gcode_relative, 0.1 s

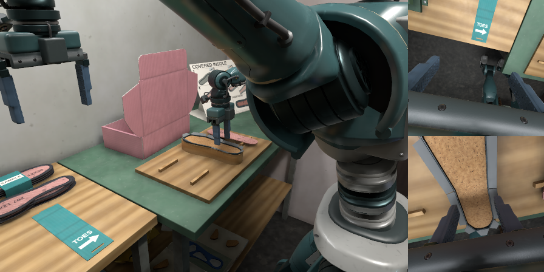R 420 -200 88, -9 -1 -100, -2 -100 1, 55. L 450 338 339, 0 0 -100, 0 -100 0, 110. Base. Camera -17 563 483, 51 -76 -40, -83 -56 1

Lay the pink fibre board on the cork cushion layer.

T1 G91 G1 X-0.4 Y-14.4 Z2.8 A0.2 B-0.5 C0.0 S68.3
